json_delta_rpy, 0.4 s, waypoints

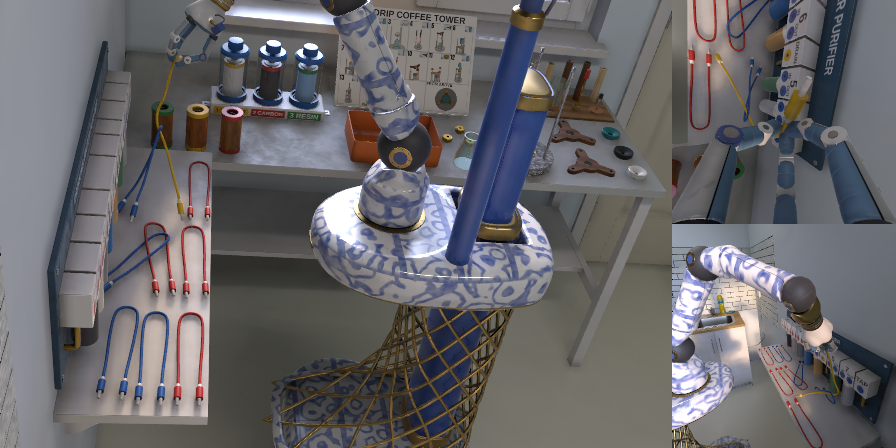R 536 -271 340, 55 28 -79, 82 -36 44, 2, tips 0 -12 144, 8 5 143, -3 6 142. Base. Camera 508 1518 1253, -17 -79 -59, -98 11 14

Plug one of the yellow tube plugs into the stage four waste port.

{"arm": {"position": {"x": -5.4, "y": -16.4, "z": 64.8}, "rotation": {"roll": -8.6, "pitch": 15.5, "yaw": -17.8}, "grip": 0.00, "thumb": {"thumb_x": 0.0, "thumb_y": 14.8, "thumb_z": -8.2}, "index": {"index_x": -16.3, "index_y": -9.7, "index_z": -11.8}, "middle": {"middle_x": 11.5, "middle_y": -10.2, "middle_z": -10.3}}, "base": {"forward": 0.1, "left": -0.2, "turn_left": 0.0}}
